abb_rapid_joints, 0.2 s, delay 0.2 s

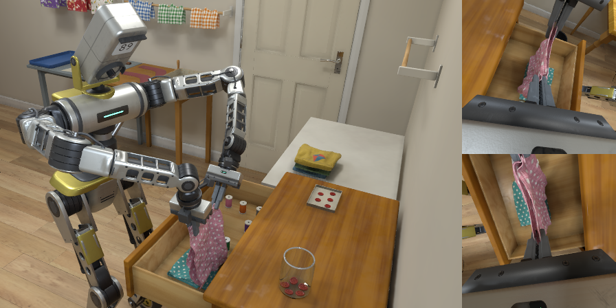R joints 100 14 -115 75 -64 64 -54, 500 -23 907, -5 20 -98, 97 26 0, 3. L joints 110 45 -133 104 -44 25 132, 469 104 918, 18 -64 -75, -94 -32 6, 3. Torso joints 402. Base. Camera 1135 -681 1644, -55 70 -46, 77 64 5
T_ROB_R: MoveAbsJ [100.2,14.4,-115.5,74.7,-63.7,63.7,-53.5], vmax, fine, tool0;
T_ROB_R: g_MoveTo 2.7;
T_ROB_L: MoveAbsJ [110.0,44.6,-133.1,104.2,-43.6,24.6,131.8], vmax, fine, tool0;
T_ROB_L: g_MoveTo 3.3;
Set_torso [402.0];
Set_base [0.0,0.0,0.0];

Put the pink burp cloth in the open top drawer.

T_ROB_R: MoveAbsJ [99.6,17.3,-117.8,82.9,-67.2,58.8,-49.0], vmax, fine, tool0;
T_ROB_R: g_MoveTo 1.9;
T_ROB_L: MoveAbsJ [110.0,43.7,-138.0,109.5,-46.6,17.1,134.1], vmax, fine, tool0;
T_ROB_L: g_MoveTo 1.0;
Set_base [-0.1,0.0,0.0];
